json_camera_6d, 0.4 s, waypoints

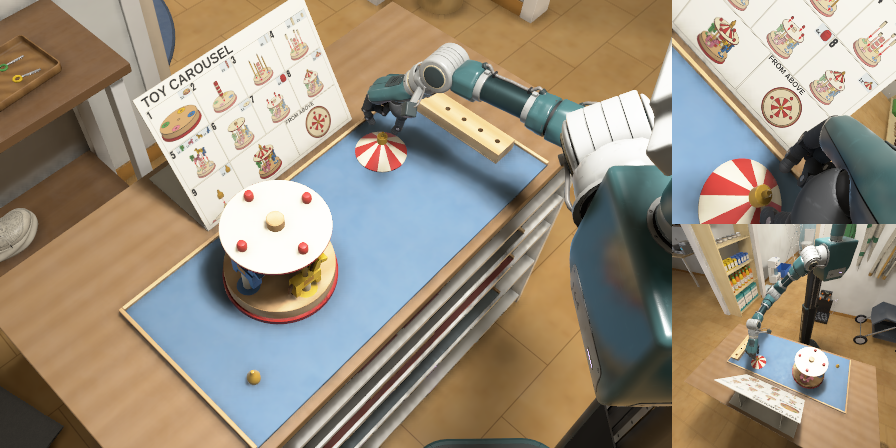R 97 -204 1467, 0 56 83, -87 -41 28, 22, tips 15 21 124, 15 72 125, 6 43 74, -10 40 66, -22 39 60. Base. Camera 1193, 1 -56 -83
{"arm": {"position": [0.097, -0.204, 1.467], "rotation": [-0.497, 0.720, -0.484, -0.868, -0.413, 0.277], "gripper": 0.022, "thumb": [0.015, 0.021, 0.124], "index": [0.015, 0.072, 0.125], "middle": [0.006, 0.043, 0.074], "ring": [-0.010, 0.040, 0.066], "little": [-0.022, 0.039, 0.060]}, "base": [0.000, 0.000, 0.000]}

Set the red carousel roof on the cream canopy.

{"arm": {"position": [0.098, -0.184, 1.497], "rotation": [-0.501, 0.716, -0.486, -0.865, -0.416, 0.280], "gripper": 0.022, "thumb": [0.015, 0.021, 0.124], "index": [0.015, 0.072, 0.125], "middle": [0.006, 0.043, 0.074], "ring": [-0.010, 0.040, 0.066], "little": [-0.021, 0.039, 0.060]}, "base": [0.000, 0.000, 0.000]}
